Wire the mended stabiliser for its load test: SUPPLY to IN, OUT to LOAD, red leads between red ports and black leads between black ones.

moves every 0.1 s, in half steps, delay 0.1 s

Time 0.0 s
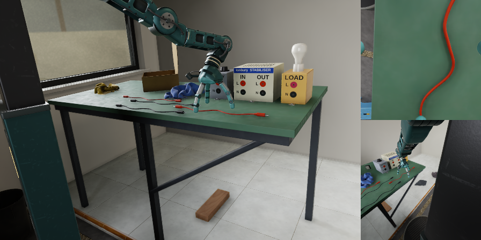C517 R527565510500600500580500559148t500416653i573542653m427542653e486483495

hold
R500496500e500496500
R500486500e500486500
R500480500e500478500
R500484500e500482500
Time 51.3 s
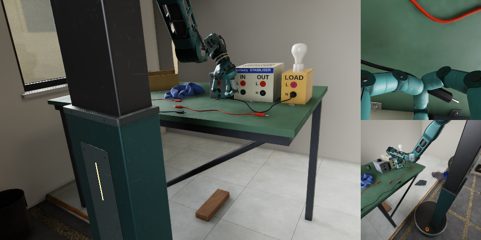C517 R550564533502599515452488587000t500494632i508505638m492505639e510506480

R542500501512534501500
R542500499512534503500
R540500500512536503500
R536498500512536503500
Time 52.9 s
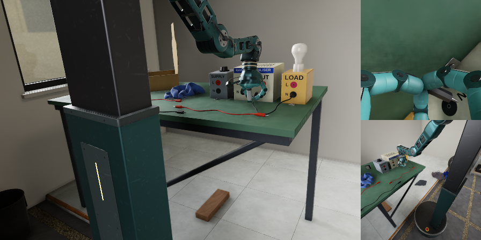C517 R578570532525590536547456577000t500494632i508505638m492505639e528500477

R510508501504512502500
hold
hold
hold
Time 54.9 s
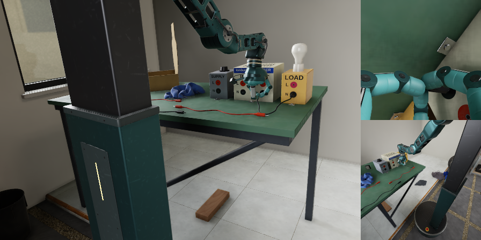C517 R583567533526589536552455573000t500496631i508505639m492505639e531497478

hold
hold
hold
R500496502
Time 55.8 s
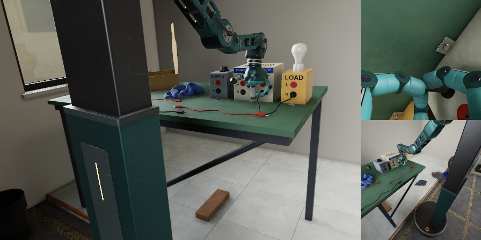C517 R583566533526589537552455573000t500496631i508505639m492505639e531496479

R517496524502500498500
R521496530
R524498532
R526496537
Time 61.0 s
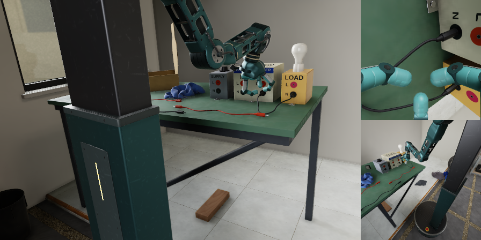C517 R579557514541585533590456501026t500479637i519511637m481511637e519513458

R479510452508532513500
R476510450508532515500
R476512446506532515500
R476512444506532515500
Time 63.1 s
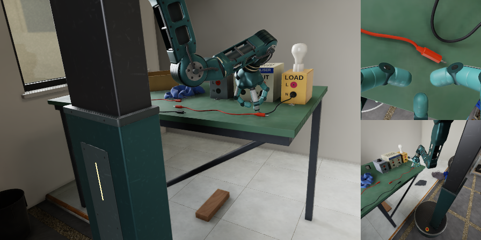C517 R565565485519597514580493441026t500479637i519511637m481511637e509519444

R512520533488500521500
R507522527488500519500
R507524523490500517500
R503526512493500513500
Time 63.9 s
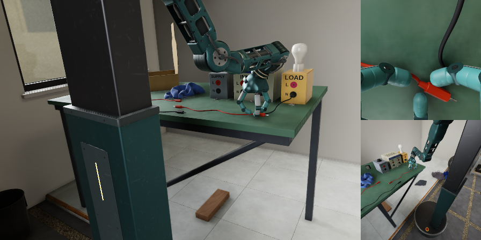C517 R566575493498600501581503441026t500479636i519511637m481511637e523513453

hold
hold
Rt500503501i495497500m504497500
hold
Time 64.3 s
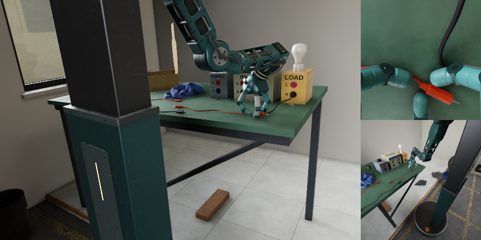C517 R566575493498600501581503441026t500479635i519511637m481511637e523513453

Rt500499501m505497500
Rt500497501i495497500m505497500
Ri495497500m505497500
Rm505497500
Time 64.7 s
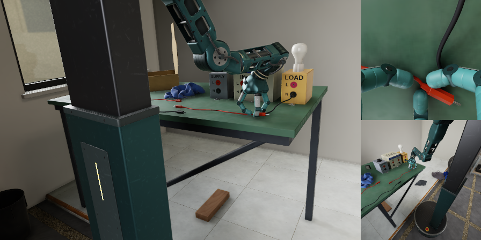C517 R566575493498600501581502441017t500480635i513508637m487508637e523513453

R500504498t500501501i497498498m503498498
Rt500507497i490494492m510494492
Rt500513493i482490484m517490484
Rt500516491i479488480m520488481
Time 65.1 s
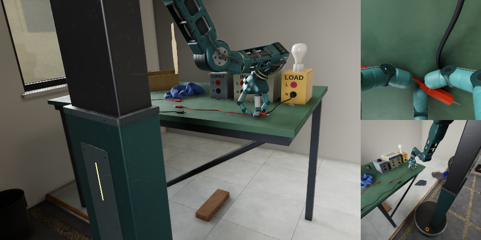C517 R566575493498600501581502441009t500483634i510506635m491505635e523513453

hold
Rt500507498i480488483m520489483
Rt500506498i479488483m521488483
Ri479488482m521488482
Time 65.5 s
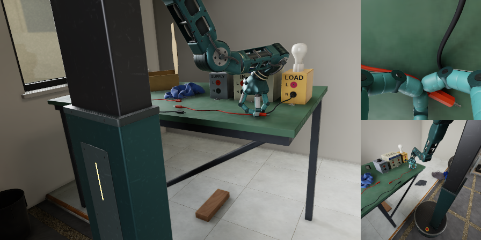C517 R566575492498600501581502441001t500494630i509505635m492505635e523513453

Rt500507496i478487481m522487481
hold
Rt500508495i477487480
Rt500508494m523487479
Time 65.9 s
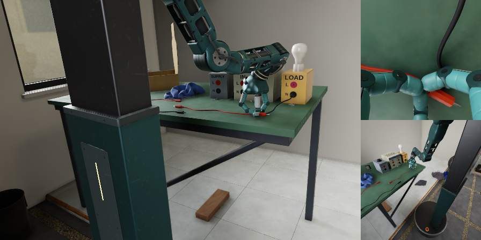C517 R566575492498600501581502441000t500494632i509505636m492505636e523513453

hold
Ri476486479
Rt500509493
Rm523486479
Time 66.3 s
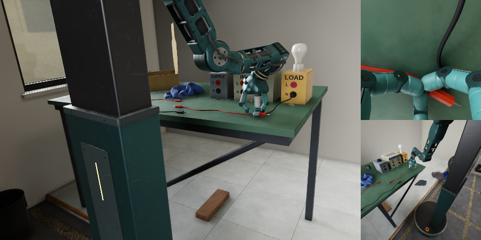C517 R566575493498600501581502441000t500495631i508505636m492505636e523513453

Ri476486478
Rm524486478
hold
R500498500
R500488498
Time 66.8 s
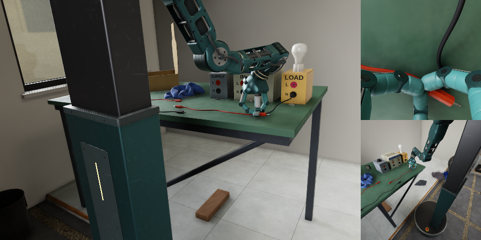C517 R566575493498600501581502441000t500495632i508505637m492505637e522513453

R500480500504500498500
R500474500507500491500t500509493i475486476m525486476
R500474500509500487500
R498478500509500487500
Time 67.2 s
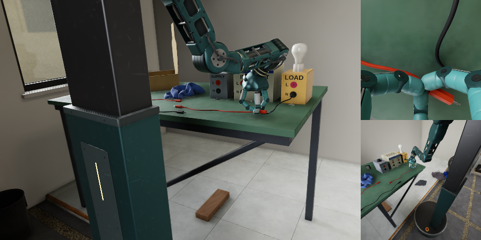C517 R567571492503600505581501441000t500496632i508505638m492505638e519515451

R498482500507500489500
R500488500505500493500
R500494500504500496500
hold
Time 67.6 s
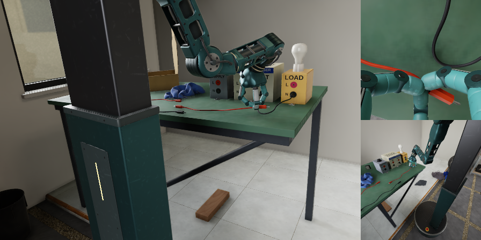C517 R567567493510599510581498441000t500496632i508505638m492505638e516516449

hold
hold
R509494507502496496500
R520488518503490490500
R533482528502482482500
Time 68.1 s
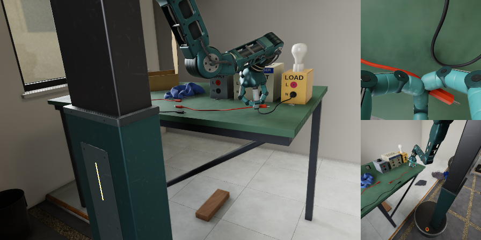C517 R568566494512599511582496443000t500496632i508505638m492505638e516516449

R540476536504476477500
R546474537503472475500
R546476537501470476500
R546482533500468480500
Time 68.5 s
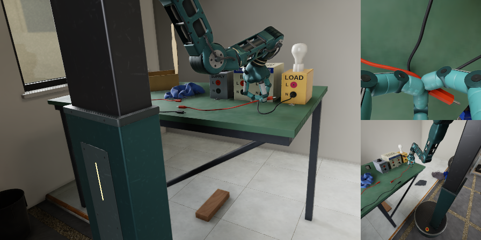C517 R578561502526595517589483459000t500496632i508505638m492505638e522513454

R546486529500468482500
R543490527498466482500
R539494524496466484500
R536494518496466486500
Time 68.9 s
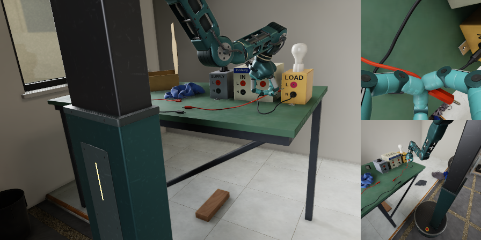C517 R587558508534591523594470482000t500496632i508505638m492505638e528508459

R534494514494464487500
R531496511493464489500
R527498507493464489500
R525496503493464489500
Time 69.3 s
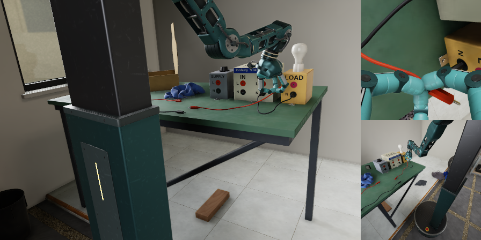C517 R595557511535589530591460513000t500496632i508505638m492505638e534503463

R522496502491464491500
R520496500491464491500
R518500500491464491500
R518504500491466491500
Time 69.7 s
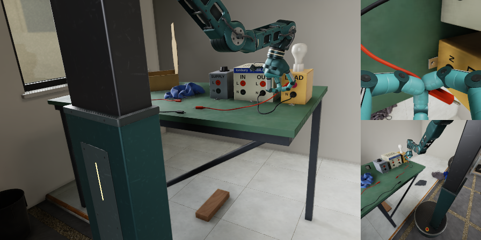C517 R599557512533588533582456536000t500496632i508505638m492505638e539499466

R518508500491466491500
R516514500491464491500
R517516504491466493500
R517516504493470493500
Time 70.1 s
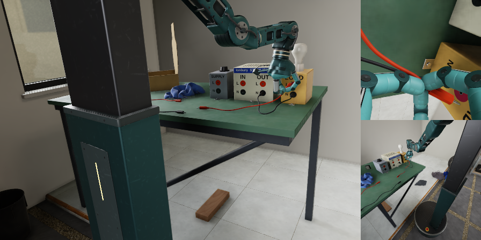C517 R604560512529589536564454562000t500496632i508505638m492505638e542494468

R515512504493476493500
R508510503495484494500
R504506504498490498500
R502502502498494498500
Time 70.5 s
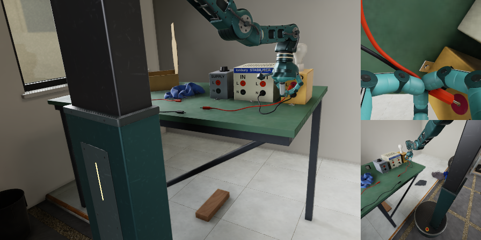C517 R606562513527589537554454571000t500496632i508505638m492505638e544491470

R502500500
hold
hold
R510502501
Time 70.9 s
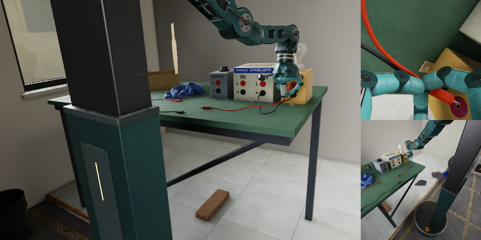C517 R606562513527589536552455572000t500496632i508505638m492505638e544491470

R518504502502502502500
R516502502
R512502503
R506498503
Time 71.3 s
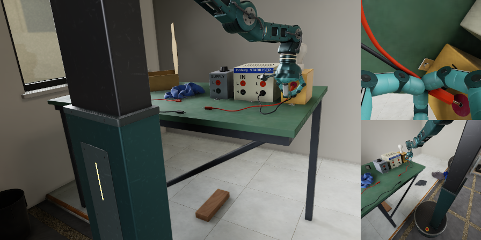C517 R609563513527589537553454571000t500496632i508505638m492505638e549484472

R502494504
R500490502
R500482500502500498500
R500478500506500495500
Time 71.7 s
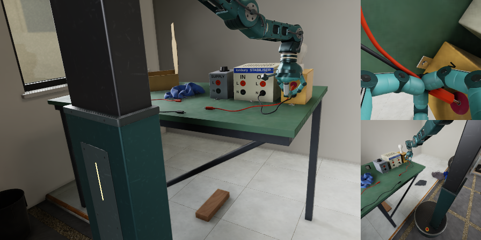C517 R609562513527589537553454572000t500496632i508505638m492505638e548486472

R500474500508500495500i475486476m525486476
R500474502508500495500t500506495i477487480m522487480
R502476504506500495500t500504497i480489483m520489483
R503484506504500496500t500503498i481489485m519489485
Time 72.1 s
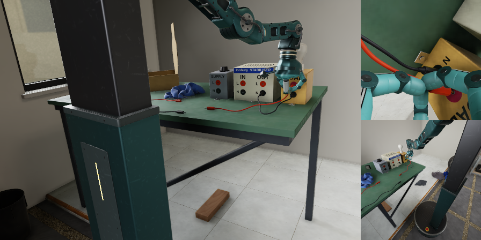C517 R609557513529587540552450570000t500497632i508505639m492505639e544492469

Rt500504497i480489483m520489483
R502496504i479488482m521488482
Rt500505496i479488481m521488481
Rt500506495i478487480m522487480
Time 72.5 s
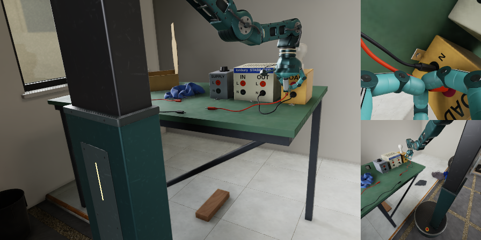C517 R609556513530586541551449569000t500496633i509505639m492505639e544492469

R507496509t500507495i477487479m523487479
R512496517
R517494524t500508494i476486478m524486478
R521492530504498498500t500509493i476486477m524486477
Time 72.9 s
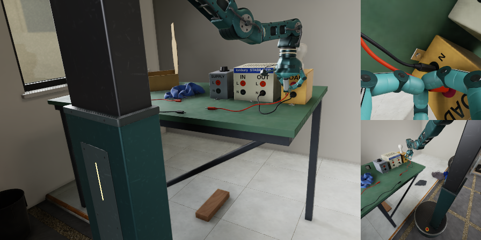C517 R609557514530587540552450570000t500495633i508505639m492505639e546489470

R526492535i475486476m525486476
R531492541t500509493
R531492543t500510492i475485475m525485475
R529492541m526485475
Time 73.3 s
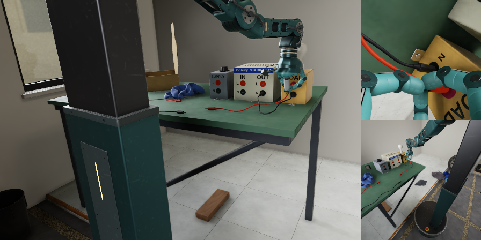C517 R610557514528587540552451570000t500495632i508505639m492505638e549484472

R520492532i474485474m526485474
R509512511498500502500 B500500500
hold
R507514507i474485475m526485475
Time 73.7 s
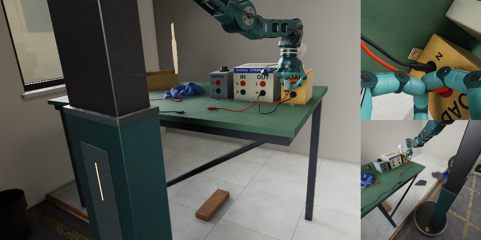C517 R610556515528587540552451570000t500496631i508505638m492505638e548485472

hold
R507514507
R507512505
hold
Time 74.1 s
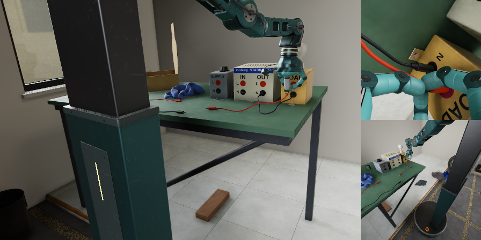C517 R610556515528588540552452570000t500496631i508505638m492505638e549485472

R505512506502500498500
R503510506504500496500
R502508504504500498500
hold
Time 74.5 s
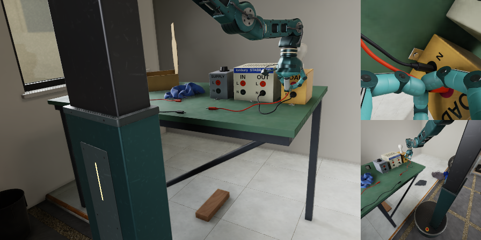C517 R610556515530586541551450570000t500496631i508505638m492505638e546488470

R502508504502500500500
hold
hold
R502508504500500500500t500508494i475486476m525486476
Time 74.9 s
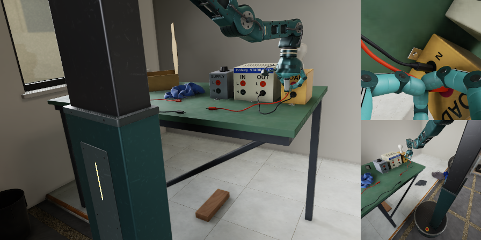C517 R610556515530586542551449569000t500496632i508505638m492505638e546489470

Rt500501498i484491485m516491485
R504508504t500489503i500500495m500500495
Rt500483505i509505498m491505498
Rt500482506i511506499m489506499
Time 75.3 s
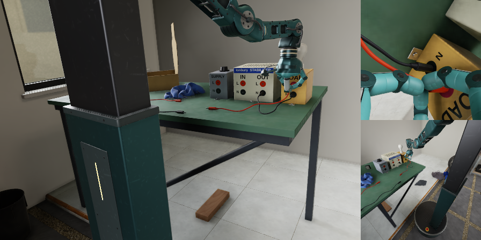C517 R610557515530586542551449569004t500492630i510506636m490506636e546489470

Rt500482507i511506500m489507500
Rt500482508i509505501m494503501
Rt500484508i503502500m499501500
Rt500485508i499500500
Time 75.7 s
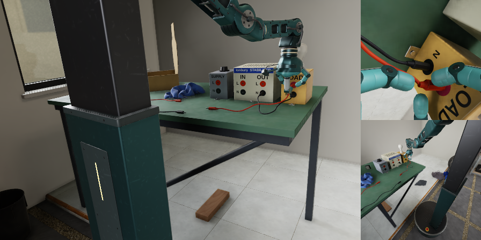C517 R611556515530586542551448569029t500478634i521512636m480511636e546488470

Rt500489506m501499500
R498504500t500495504
R498498500t500500502
R496492496t500503500
